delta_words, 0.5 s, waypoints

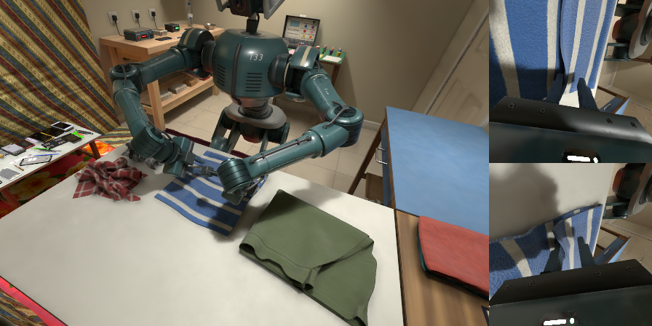R -113 486 577, 50 73 47, 17 -61 77, 27. L 35 485 497, 16 76 64, 45 -63 63, 28. Base. Camera 1275, 4 62 78, 100 -7 0

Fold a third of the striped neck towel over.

R left 8 up 21 near 14 tipnear 4 cw 1 tipleft 2 open 10 L left 7 up 22 near 15 tipnear 4 ccw 1 tipleft 2 open 9
